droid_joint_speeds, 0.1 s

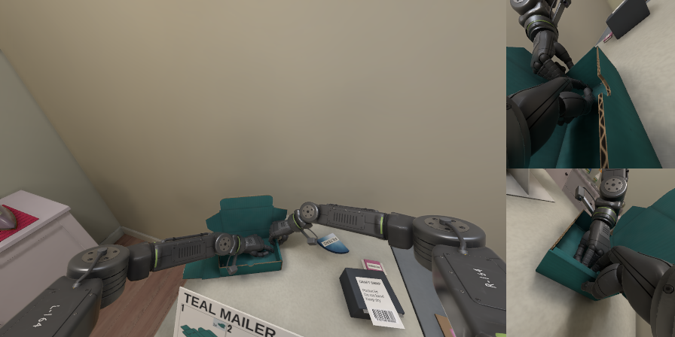R joints 72 45 -101 85 120 -37 -65, 513 -134 847, 2 9 -100, 15 98 9, 0, tips 12 29 104, 14 45 102, 5 39 51, -8 36 47, -19 35 43. L joints 63 20 -103 75 110 -14 -47, 501 -75 801, 8 -28 -96, -24 93 -29, 0, tips 28 -66 79, 24 -88 104, 5 -34 54, -8 -32 49, -19 -32 46. Torso joints 760. Base. Camera 143 -10 1450, 83 -8 -56, -10 -100 0

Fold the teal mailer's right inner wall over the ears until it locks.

[0.28, -0.21, -0.29, -0.05, -0.37, -0.22, 0.33, 1.00, 0.000, 0.000, 0.000, 0.000, 0.000, 0.000, 0.000, 0.000, 0.000, 0.000, 0.000, 0.000, 0.000, 0.000, 0.000, -0.01, 0.00, 0.02, -0.01, 0.00, -0.01, -0.02, 1.00, 0.000, 0.000, 0.000, 0.000, 0.000, 0.000, 0.000, 0.000, 0.000, 0.000, 0.000, 0.000, 0.000, 0.000, 0.000, 0.000, 0.000, 0.000, 0.00]
